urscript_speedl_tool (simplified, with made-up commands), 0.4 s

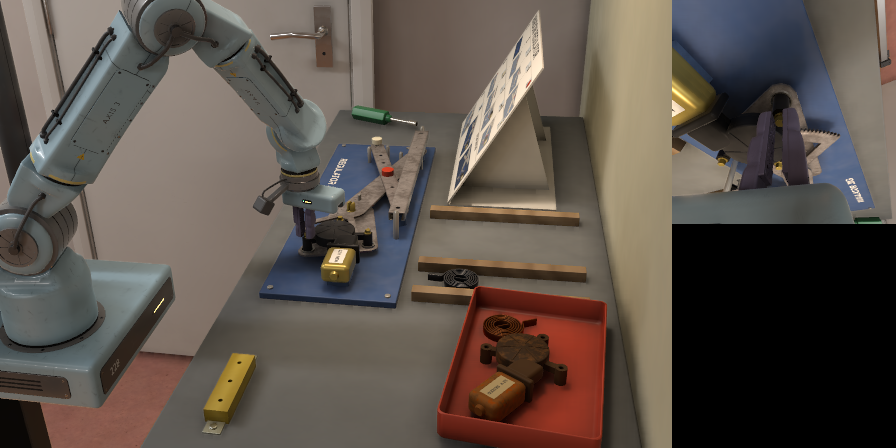R -85 671 1296, 0 100 1, -89 0 46, 9. Base. Camera 727, -2 46 89, 100 4 0

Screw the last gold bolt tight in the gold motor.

speedl(in_tool([-0.012, 0.006, 0.000, 0.00, 0.02, 2.18]), a=5)
rq_move(255)
set_base([0.000, 0.000, 0.000])
